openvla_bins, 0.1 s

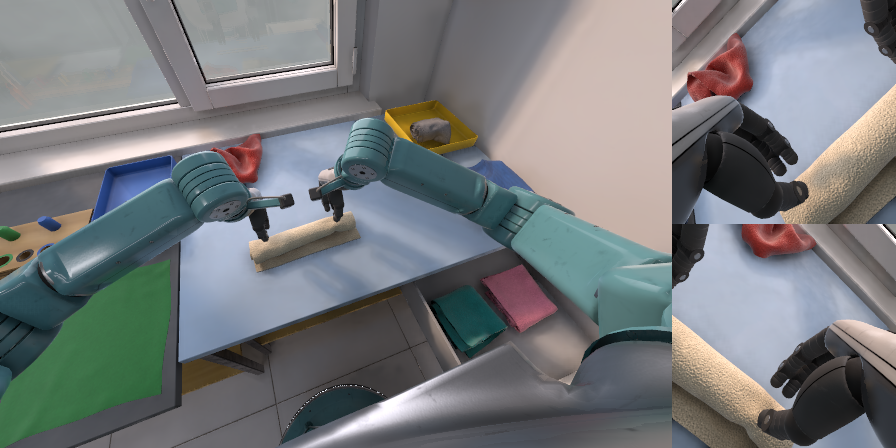R -7 -29 552, 1 71 70, -39 -65 66, 24, tips 15 27 124, 21 66 126, 4 66 125. L -155 15 521, 10 69 72, 29 67 -68, 18, tips 15 -31 124, 21 -64 125, 4 -63 125. Base. Head -20 54. Camera 1204, 0 -58 -81

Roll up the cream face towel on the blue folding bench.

128 128 128 128 128 128 64 128 128 128 128 128 128 128 128 128 128 128 128 128 128 128 65 128 128 128 128 128 128 128 128 128 128 128 128 128 128
